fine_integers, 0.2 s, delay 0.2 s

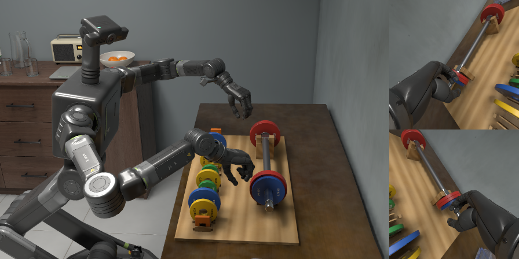R 577 -241 161, 20 7 -98, 80 56 20, 19, tips 15 30 125, 24 64 125, 6 64 125, -10 40 66, -21 39 60. L 569 246 168, 19 -7 -98, -82 54 -19, 19, tips 15 -30 124, 24 -64 125, 6 -64 125, -10 -40 66, -21 -39 59. Base. Camera 615 -1563 951, -12 90 -42, 99 11 -3
57748,-24096,16149,13905,26487,2365,1949,1495,2959,12455,2379,6378,12515,604,6437,12499,-981,4028,6586,-2142,3889,5960,56861,24608,16835,-14230,26401,-2239,1945,1505,-2967,12412,2360,-6405,12542,625,-6419,12510,-982,-4001,6593,-2147,-3909,5949,0,0,0

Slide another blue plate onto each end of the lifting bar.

53822,-23808,16332,9640,27690,1576,1996,1506,2927,12462,2385,6400,12520,603,6459,12507,-984,4037,6588,-2091,3882,5884,53114,22618,16940,-10073,27568,-1485,1983,1530,-2942,12449,2338,-6394,12548,629,-6443,12519,-1004,-4014,6610,-2119,-3892,5972,3,-4,0
